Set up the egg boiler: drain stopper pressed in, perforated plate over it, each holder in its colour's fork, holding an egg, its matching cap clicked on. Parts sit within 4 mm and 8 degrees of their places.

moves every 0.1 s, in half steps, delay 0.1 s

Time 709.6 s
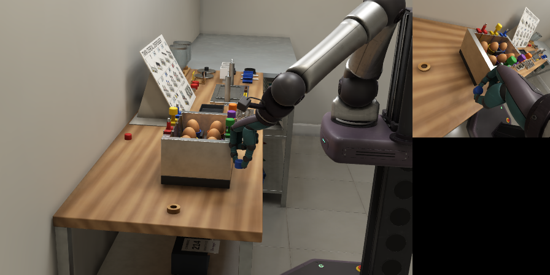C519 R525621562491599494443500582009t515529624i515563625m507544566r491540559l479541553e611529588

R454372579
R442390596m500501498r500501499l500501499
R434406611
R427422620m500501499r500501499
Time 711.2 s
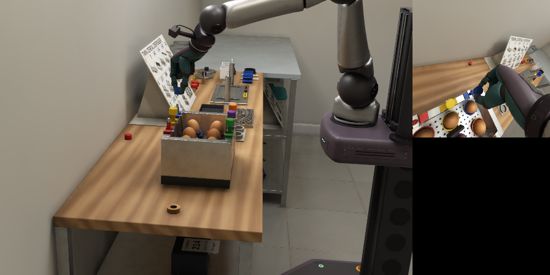C519 R482596628492599494444500583010t515529624i515563625m507545563r490542556l478542551e590519613

hold
hold
R502500502
Rt500510497r500501499
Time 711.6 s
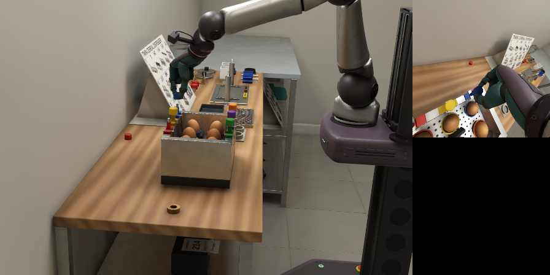C519 R482598629491599494444500583010t515529624i515563625m507545563r490542556l478542551e589519612

hold
hold
hold
R502508504e499506490
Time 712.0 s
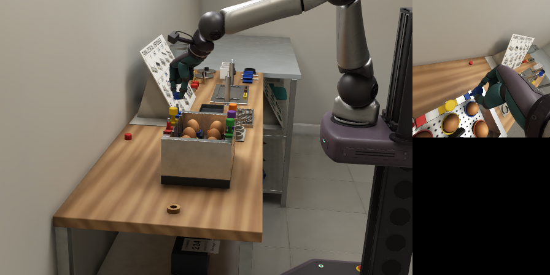C519 R482598629491599494444500583010t515529624i515563625m507545563r490543556l478542551e589519612

R503516506
R503522506
R504520502
R502518502
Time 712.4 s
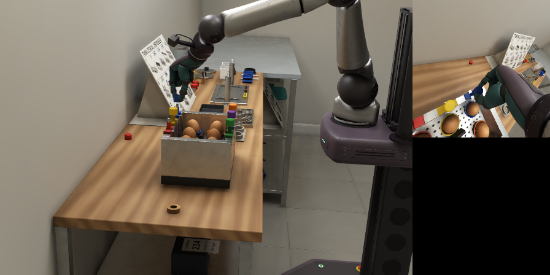C519 R482601629491599494444500583010t515529624i515563625m507545563r490543556l478542551e588520611

R502516500
hold
hold
hold
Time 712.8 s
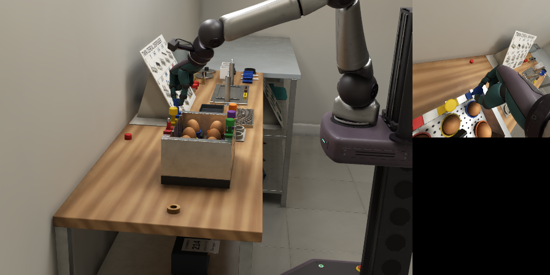C519 R482603629491599494445500583010t515529624i515563625m507545563r490543556l478542551e588521610

hold
R502502502t501505499i501495499
R502504502t500499500i500499500
R502506502t500498500i500502500
R502500502t500497500i500503500
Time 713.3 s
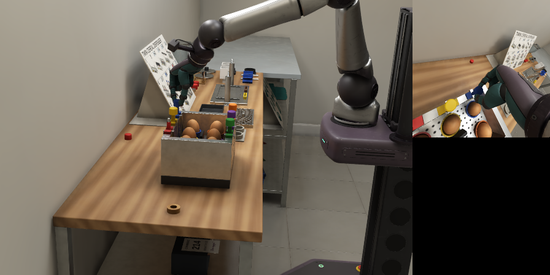C519 R482604629491599494444500583011t515528624i515564626m507545563r490543556l478542551e587521610

R502484502
R502468504502500498500
R493464511505500495500i500502500m500499505r500498504l501498502
R485472520507500489500m500500506r500499504l500499503
